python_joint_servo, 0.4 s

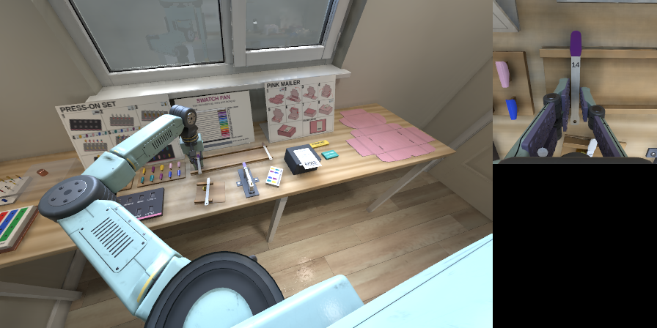R joints -45 90 90 90 90 90 140, 786 -2 31, 0 0 -100, -9 -100 0, 14. Torso joints 581. Base. Camera 230 -28 589, 63 -24 -74, -35 -94 0
arm.servo_j([-0.779, 1.573, 1.579, 1.565, 1.567, 1.563, 2.446])
arm.gripper.move(0.014)
torso.move(0.581)
base.move(0.000, 0.000, 0.000)

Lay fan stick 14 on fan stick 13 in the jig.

arm.gripper.move(0.006)
